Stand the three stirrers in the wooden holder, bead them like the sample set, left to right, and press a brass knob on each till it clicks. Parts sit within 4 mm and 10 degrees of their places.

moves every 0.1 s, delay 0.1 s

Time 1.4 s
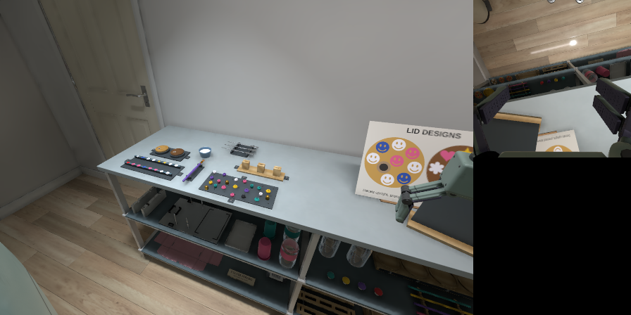C532 R593571307500600500417500556120e589542223 E534532

hold
E491502
E469507
E437513
E404520
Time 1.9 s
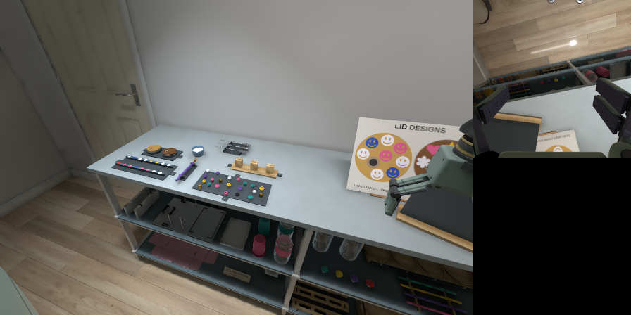C533 R588571313500600500413500550120e589542229 E530533

E378525
E361529
E358530
E369527
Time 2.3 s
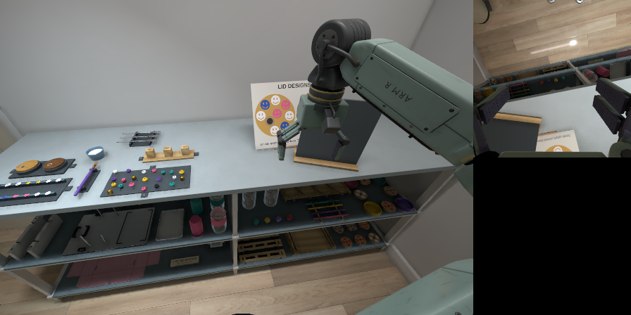C539 R533568348500600500400500500120e576539275 E500539

E392523
E424516
hold
hold
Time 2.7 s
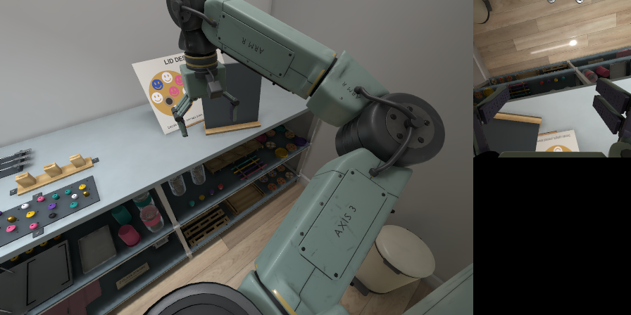C544 R477566352500600500410500456120e548537306 E474545

hold
hold
hold
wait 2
R493500510503504502460
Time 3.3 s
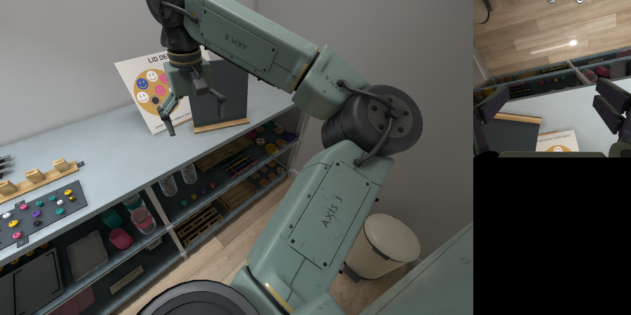C545 R473566352500600500412500453120e545537308 E472545

R485500522506509504460
R478500534509514506460
R473500542512517508460
R471500545513518509460
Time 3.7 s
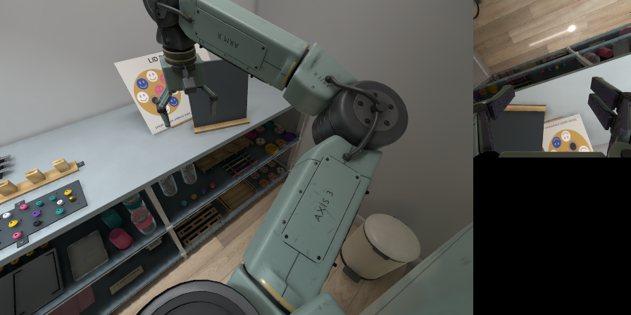C545 R466566363494599510405498467105e542537310 E472545

R471499545513519510460
R471499546514519510460e483510516
R471499546514519509460e481513518
R471500546514519509460
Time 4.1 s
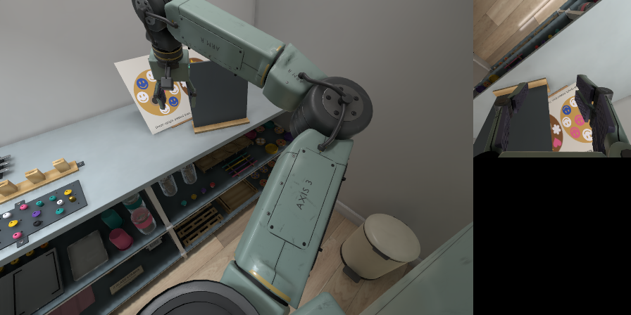C545 R453566382487594531401488493069e534538316 E472545

R471499546514519510460
R472499547514519510465
R474499548515519510500
R477499549515520509500
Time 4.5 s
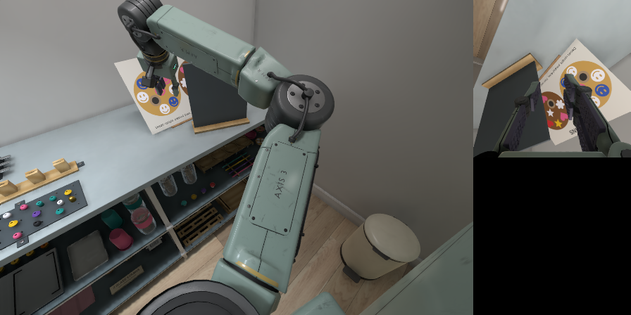C545 R441566402487585552405474518033e523540323 E472545

R480499549515520509500
R483499551516520509500
R486499553516520507500
R492500553517521504500
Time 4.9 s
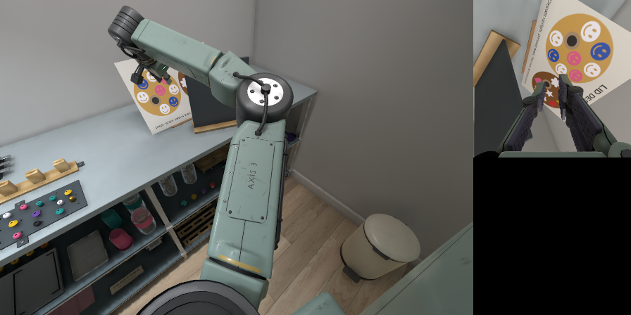C545 R433566424496570571418457538020e509541328 E472545

R497500553518521502500
R504500553517520501500
R508500550516519500500
R508500539513515500500
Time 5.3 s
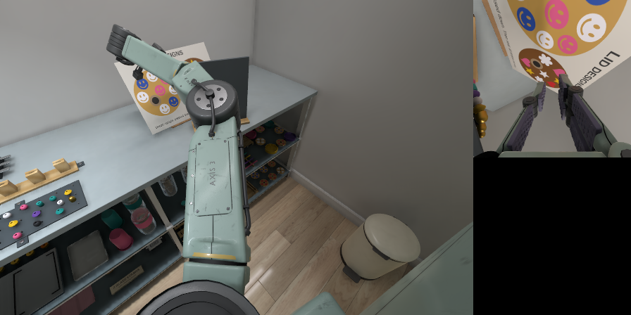C545 R433566447517553583432445549020e488546332 E472545

R506500528510511500500
R504499514506506499500
hold
hold
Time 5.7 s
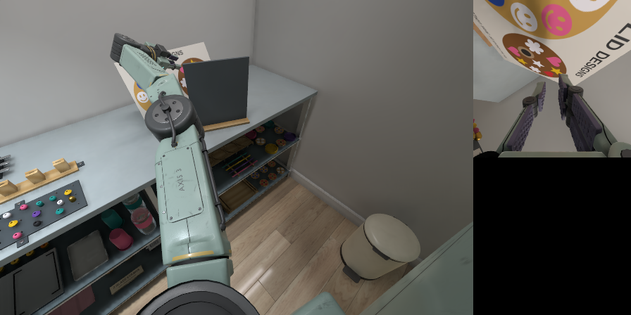C545 R435566457529543585439440552020e468553331 E472545

hold
R498501488497500501500
R495502474492501502500
R492502460488502502500
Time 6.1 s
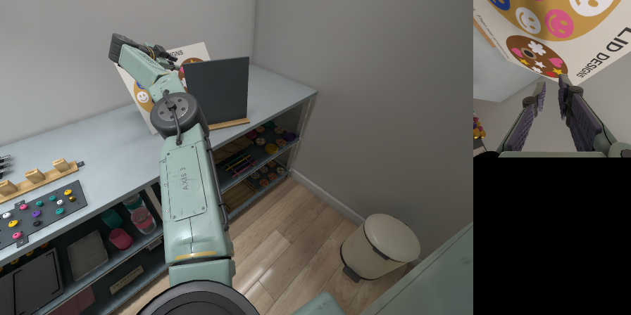C545 R434566453529546584440441553020e471552331 E472545

R489503451485503502500
R491506447483503502500
R495508444482503502500
R501513445481503503500
